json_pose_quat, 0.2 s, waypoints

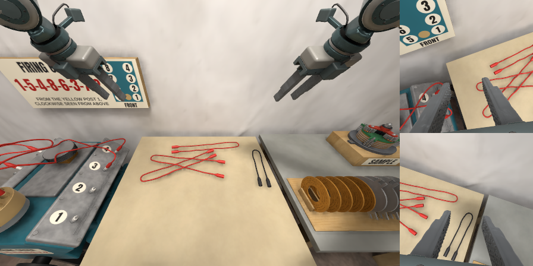R 575 -296 370, 47 10 -88, 20 -98 0, 56. L 577 300 369, 47 -10 -88, -21 -98 0, 56. Base. Head 0 40. Camera 137 3 573, 76 0 -64, 0 -100 0
{"right": {"position": [0.575, -0.296, 0.370], "rotation": [0.025, -0.964, -0.097, -0.245], "gripper": 0.056}, "left": {"position": [0.577, 0.300, 0.369], "rotation": [0.027, 0.964, -0.102, 0.244], "gripper": 0.056}, "base": [0.000, 0.000, 0.000], "head": [-0.001, 0.700]}

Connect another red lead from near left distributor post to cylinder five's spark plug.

{"right": {"position": [0.578, -0.299, 0.367], "rotation": [0.026, -0.965, -0.096, -0.244]}, "left": {"position": [0.581, 0.297, 0.368], "rotation": [0.026, 0.964, -0.102, 0.243]}, "head": [0.000, 0.699]}
